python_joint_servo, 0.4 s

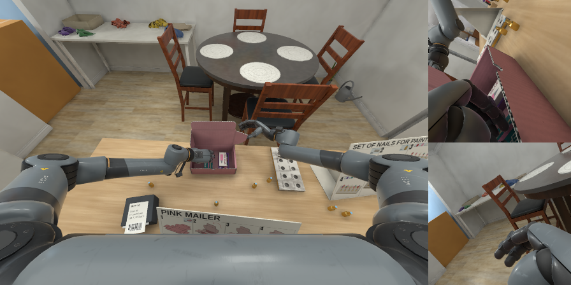R joints 43 57 -86 74 31 34 109, 606 -153 144, -8 92 -37, 100 9 0, 60, tips 17 9 124, 27 86 125, 6 86 125, -16 86 121. L joints 44 50 -92 90 -15 1 40, 498 43 32, 41 -12 -91, -2 99 -13, 13, tips 17 -32 124, 25 -60 124, 6 -62 124, -14 -62 121. Torso joints 798. Base. Head 0 54. Camera 118 0 723, 58 0 -81, 0 -100 0
right.servo_j([0.759, 0.995, -1.500, 1.297, 0.545, 0.586, 1.909])
right.gripper.move(0.060)
right.move_thumb(0.017, 0.009, 0.124)
right.move_index(0.027, 0.086, 0.125)
right.move_middle(0.006, 0.086, 0.125)
right.move_ring(-0.016, 0.086, 0.121)
left.servo_j([0.774, 0.879, -1.614, 1.569, -0.260, 0.026, 0.693])
left.gripper.move(0.013)
left.move_thumb(0.017, -0.032, 0.124)
left.move_index(0.025, -0.060, 0.124)
left.move_middle(0.006, -0.062, 0.124)
left.move_ring(-0.014, -0.062, 0.121)
torso.move(0.798)
base.move(0.000, 0.000, 0.000)
head.move(0.000, 0.950)

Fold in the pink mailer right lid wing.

right.servo_j([0.678, 1.041, -1.438, 1.430, 0.555, 0.522, 1.833])
right.gripper.move(0.063)
right.move_thumb(0.017, 0.007, 0.124)
right.move_ring(-0.016, 0.085, 0.121)
left.servo_j([0.771, 0.857, -1.622, 1.533, -0.257, 0.024, 0.688])
left.gripper.move(0.020)
left.move_index(0.026, -0.074, 0.127)
left.move_middle(0.006, -0.062, 0.125)
left.move_ring(-0.014, -0.063, 0.121)
torso.move(0.797)
head.move(-0.001, 0.949)
